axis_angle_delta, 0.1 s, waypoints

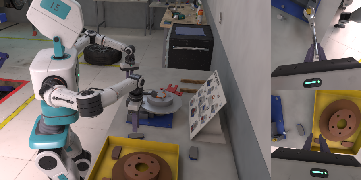R 425 -259 153, 0 0 -100, -36 -93 0, 28. L 465 373 79, -3 -2 -100, -97 -24 4, 16. Base. Camera 280 -1277 909, 12 88 -47, 99 -14 0

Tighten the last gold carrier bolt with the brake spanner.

right position: 0.1 0.1 -0.1; rotation: -0.74 0.47 -0.48 0.1
left position: 5.9 0.3 0.2; rotation: 0.03 -0.10 -0.99 21.0; gripper: 0.0
base: 0.0 0.0 0.0
